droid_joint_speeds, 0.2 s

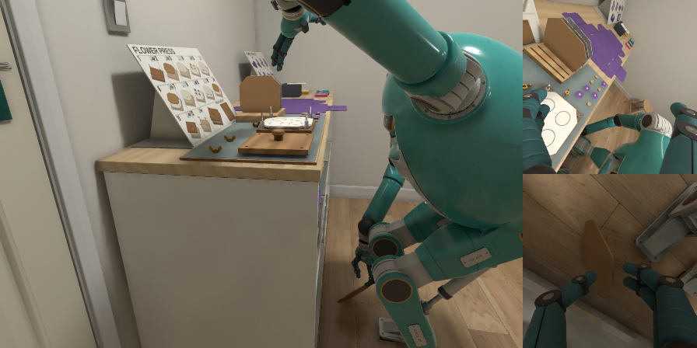R joints 23 24 -47 70 6 -46 -79, 169 -190 174, 0 0 -100, -67 74 0, 36, tips 0 -27 146, 12 26 146, -12 26 146. L joints 153 76 -82 117 -37 39 -66, 412 -55 1053, 0 -87 -50, -70 -35 62, 126, tips 0 91 135, 12 -89 137, -12 -90 136. Torso joints 255. Base. Camera 295 923 1016, 23 -91 -34, -97 -23 -4

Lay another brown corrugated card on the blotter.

[0.04, -0.04, -0.01, -0.15, 0.00, 0.09, -0.01, 0.71, 0.000, 0.000, 0.000, 0.000, 0.000, 0.000, 0.000, 0.000, 0.000, 0.00, 0.00, 0.00, 0.00, 0.00, 0.00, 0.00, 0.00, 0.000, 0.000, 0.000, 0.000, 0.000, 0.000, 0.000, 0.000, 0.000, 0.000, 0.000, 0.000, 0.00]
